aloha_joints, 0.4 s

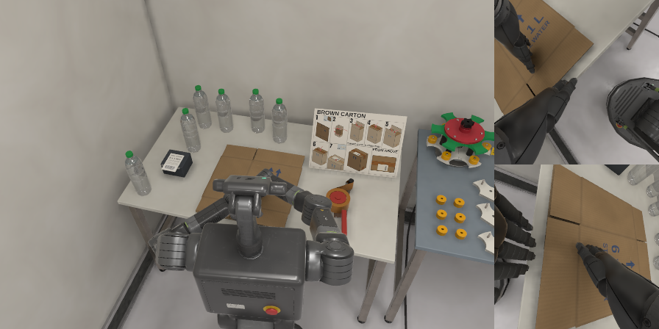R joints 61 -4 -82 44 57 -64 2, 514 30 781, -21 -38 -90, 64 65 -42, 32, tips 56 104 75, 27 144 97, 3 158 95, -18 145 98, -39 121 88. L joints 31 27 -53 103 39 -97 36, 338 118 810, -53 17 -83, -79 25 55, 29, tips 56 -104 75, 27 -143 97, 5 -153 102, -18 -145 97, -40 -124 85. Torso joints 360. Base. Camera -554 -127 2228, 67 14 -73, 12 -99 -7
[0.547, 0.478, -0.919, 1.802, 0.682, -1.701, 0.620, 0.31, 0.056, -0.104, 0.075, 0.027, -0.143, 0.097, 0.005, -0.153, 0.102, -0.018, -0.145, 0.097, -0.040, -0.124, 0.085, 1.071, -0.067, -1.439, 0.760, 0.988, -1.114, 0.040, 0.34, 0.056, 0.104, 0.075, 0.027, 0.144, 0.097, 0.003, 0.158, 0.095, -0.018, 0.145, 0.098, -0.039, 0.121, 0.088, 0.360, 0.000, 0.000, 0.000]

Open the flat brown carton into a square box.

[0.550, 0.475, -0.919, 1.797, 0.683, -1.700, 0.618, 0.31, 0.056, -0.104, 0.075, 0.026, -0.143, 0.097, 0.005, -0.153, 0.102, -0.018, -0.144, 0.097, -0.040, -0.125, 0.084, 1.077, -0.148, -1.441, 0.601, 1.027, -1.159, -0.041, 0.18, 0.055, 0.104, 0.076, 0.026, 0.143, 0.097, 0.008, 0.146, 0.109, -0.018, 0.144, 0.098, -0.040, 0.123, 0.085, 0.359, 0.000, 0.000, 0.000]
